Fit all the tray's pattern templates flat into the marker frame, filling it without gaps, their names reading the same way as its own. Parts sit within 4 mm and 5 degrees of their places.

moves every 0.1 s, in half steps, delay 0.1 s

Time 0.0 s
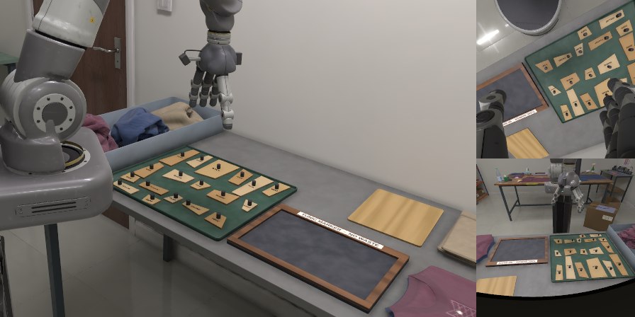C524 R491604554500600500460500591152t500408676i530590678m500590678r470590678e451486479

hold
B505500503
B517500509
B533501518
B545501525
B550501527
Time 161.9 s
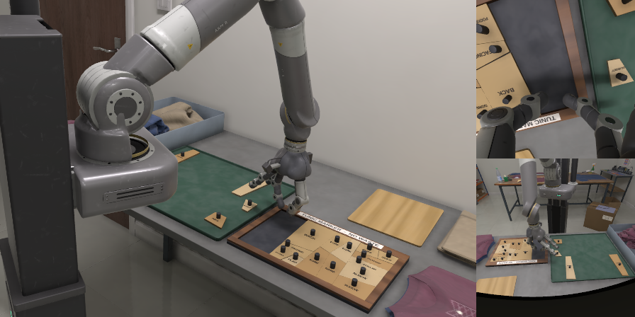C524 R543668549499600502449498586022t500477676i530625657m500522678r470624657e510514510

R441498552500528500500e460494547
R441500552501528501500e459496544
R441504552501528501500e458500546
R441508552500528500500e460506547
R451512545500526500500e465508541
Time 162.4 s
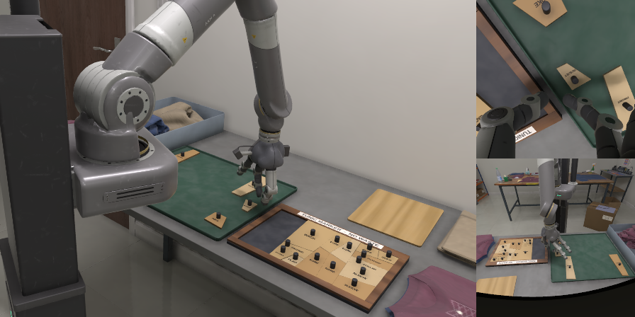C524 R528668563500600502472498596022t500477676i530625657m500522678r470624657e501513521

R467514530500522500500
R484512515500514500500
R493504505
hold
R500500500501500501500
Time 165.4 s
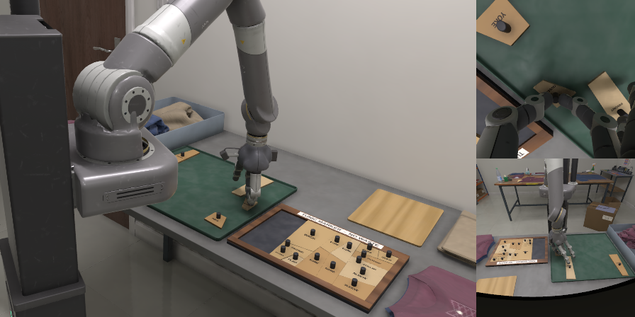C524 R522673568500600502486498599007t500484675i530612667m500514677r470613667e496517529

R530470482i500492505r500492505
R551476471i500492505r500492505
R569484457i500491504r500493504
R583492448
R591496445i500495502
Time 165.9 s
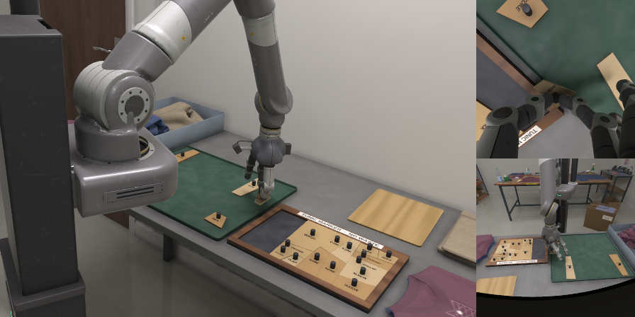C524 R535665560500600503486497599007t500484675i530598675m500514677r470600675e503512518

R586500448499500499500
R570506456
R551512468
R536520479
R519526488
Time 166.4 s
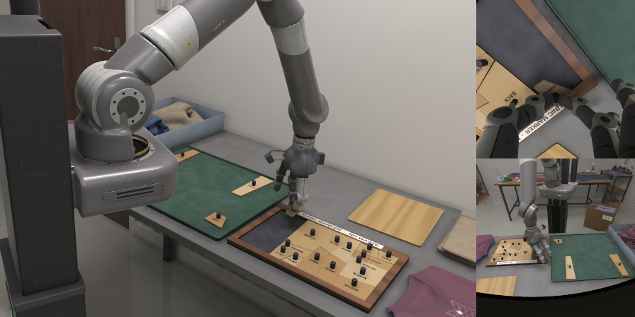C524 R554667549500600502486498599007t500484675i530595676m500514677r470599675e513517511

R510524495
R503518497
hold
hold
hold
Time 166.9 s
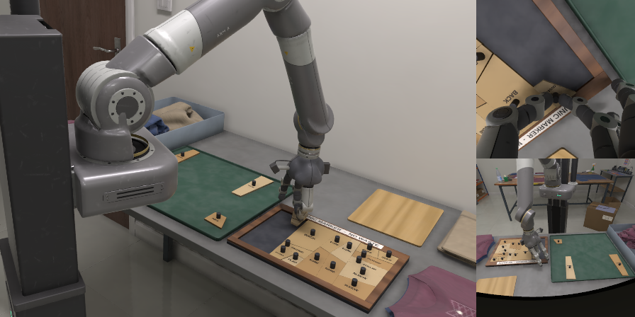C524 R556672547500600502486498599007t500484675i530595676m500514677r470599675e515520512

R501502501
R503506500499500501500
R503510500
R500512500
R500510500
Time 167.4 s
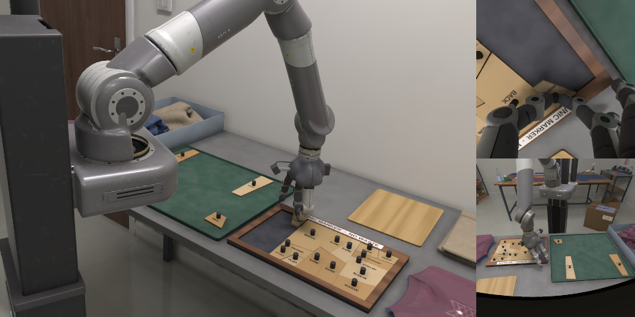C524 R557673548499600501486499599007t500484675i530595676m500514677r470599675e515521512

R504506501
R507502501
R506500500
R503500500
hold
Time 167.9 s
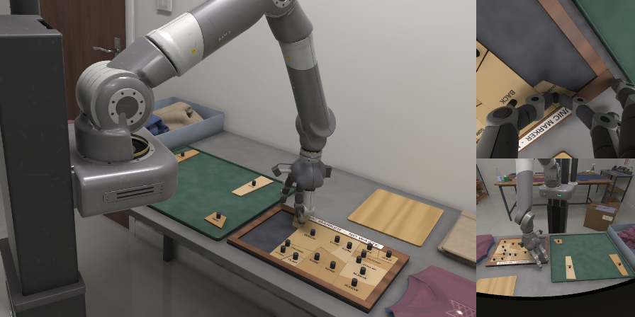C524 R558675548499600501486499599007t500484675i530595676m500514677r470599675e516523513

hold
Rt500505498m500491497
Rt500501500m500499500
Rt500498500m500501500
Rt500497500m500503500
Rt500496500m500504500
hold
Rt500497500
hold
Rt500498500
hold
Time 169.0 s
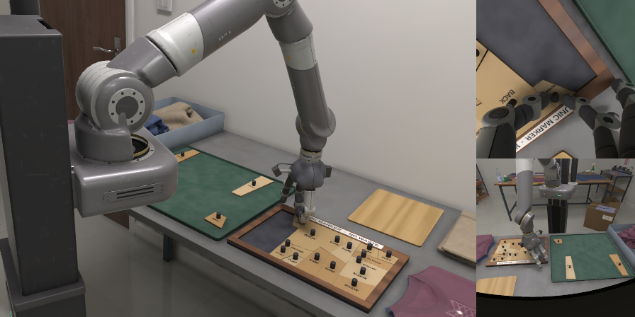C524 R558675548499600501486499599018t500478675i530595676m500519678r470599675e516523513

R500494500
R500484500
R496474499i500512494m500501500r500511494
R487468499i500517491r500516490
R467474500i500517490m500502500r500519487
R446484499t500499500i500516489r500515489
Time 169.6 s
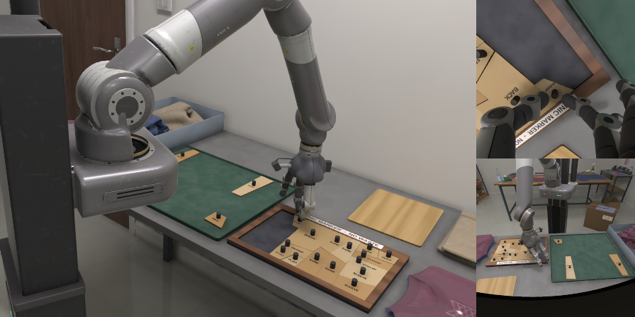C524 R556669548500600501486499599019t500478675i530608670m500520678r470610668e513517511

R422494499i500513490r500510492
R404498498i500510492r500506495
R391500497
R388500498500500500500r500502498
R389500496i500502499
